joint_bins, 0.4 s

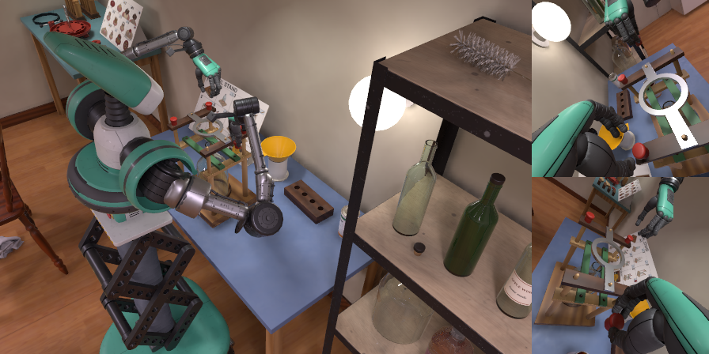R joints 54 39 -33 128 79 -94 0, 366 -64 1132, 3 -1 -100, 35 94 0, 17, tips 15 32 124, 23 63 125, 7 64 125, -10 43 56, -22 42 50. L joints 82 70 -62 103 114 -81 -40, 443 243 1146, 0 1 -100, -27 96 1, 36, tips 15 -21 124, 24 -72 125, 7 -73 125, -10 -40 66, -21 -40 59. Torso joints 325. Base. Camera -300 -1093 2045, 46 60 -66, 80 -60 1

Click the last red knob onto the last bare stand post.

144 92 105 130 141 123 122 5 128 128 128 128 128 128 128 128 128 128 128 128 128 128 128 128 128 128 128 128 128 128 96 128 128 128 128 128 128 128 128 128 128 128 128 128 128 128 128 128 128 128
